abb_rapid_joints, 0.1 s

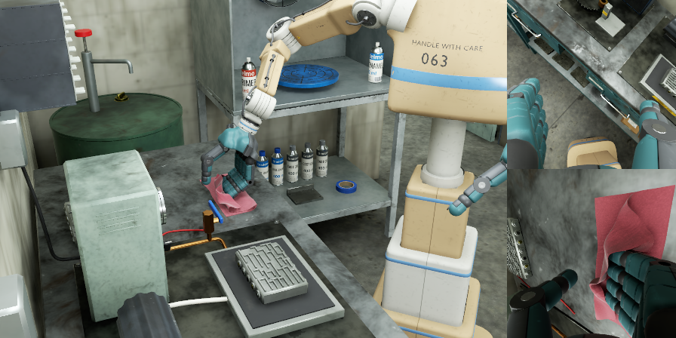R joints -33 63 114 23 -55 -107, 305 -615 51, 38 -37 -85, -59 60 -53, 49, tips 0 -37 181, 43 38 184, 14 38 184, -14 38 184, -43 38 184. L joints 27 10 113 20 -103 108, 595 176 248, 53 -21 -82, -6 -98 21, 156, tips 0 97 180, 43 -93 183, 14 -93 183, -14 -93 183, -43 -93 183. Torso joints 677. Camera 1656 127 837, -82 -38 -44, -41 91 -2
T_ROB_R: MoveAbsJ [-33.2,63.3,113.6,23.3,-55.2,-107.1], vmax, fine, tool0;
T_ROB_R: g_MoveTo 49.3;
T_ROB_R: Set_thumb [0.0,-37.4,180.5];
T_ROB_R: Set_index [42.7,37.7,183.9];
T_ROB_R: Set_middle [14.2,37.7,183.9];
T_ROB_R: Set_ring [-14.2,37.7,183.9];
T_ROB_R: Set_little [-42.7,37.7,183.9];
T_ROB_L: MoveAbsJ [27.0,10.5,113.4,20.2,-103.3,107.7], vmax, fine, tool0;
T_ROB_L: g_MoveTo 156.4;
T_ROB_L: Set_thumb [0.0,96.6,180.2];
T_ROB_L: Set_index [42.7,-93.4,183.4];
T_ROB_L: Set_middle [14.2,-93.4,183.4];
T_ROB_L: Set_ring [-14.2,-93.4,183.4];
T_ROB_L: Set_little [-42.7,-93.4,183.4];
Set_torso [676.9];

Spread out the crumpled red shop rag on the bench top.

T_ROB_R: MoveAbsJ [-31.9,65.3,112.2,25.7,-54.8,-107.5], vmax, fine, tool0;
T_ROB_R: g_MoveTo 47.1;
T_ROB_R: Set_thumb [0.0,-37.3,180.4];
T_ROB_R: Set_index [42.7,34.7,184.0];
T_ROB_R: Set_middle [14.2,35.0,183.3];
T_ROB_R: Set_ring [-14.2,34.7,184.0];
T_ROB_R: Set_little [-42.7,34.7,184.0];
